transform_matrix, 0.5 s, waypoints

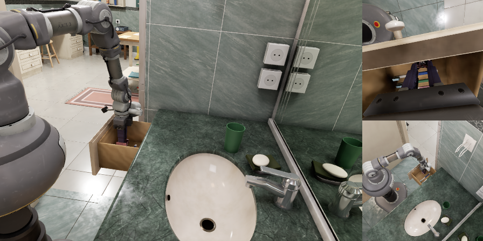R 468 218 64, 0 0 -100, 71 71 0, 26. Camera 44 -680 677, 59 67 -45, 78 -62 9
matrix: -0.707 0.707 -0.003 0.468 0.707 0.707 -0.001 0.218 0.002 -0.003 -1.000 0.064; gripper: 0.026

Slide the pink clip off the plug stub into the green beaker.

matrix: -0.707 0.707 -0.003 0.469 0.707 0.707 0.000 0.219 0.002 -0.002 -1.000 0.064; gripper: 0.019
